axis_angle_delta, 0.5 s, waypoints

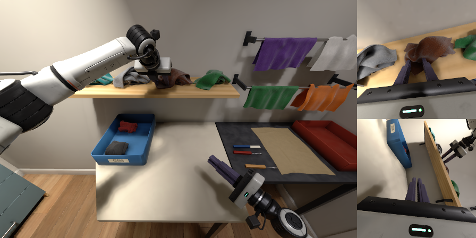R 440 -139 144, 78 63 0, 24 -30 92, 7. L 724 78 361, 70 -9 -71, -12 -99 0, 40. Base. Head 0 38. Camera 156 0 577, 79 0 -61, 0 -100 0

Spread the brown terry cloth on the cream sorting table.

right position: 0.0 0.0 0.0; gripper: 0.8
left position: 0.0 0.0 -0.5; rotation: -0.03 0.60 0.80 0.1; gripper: 4.3
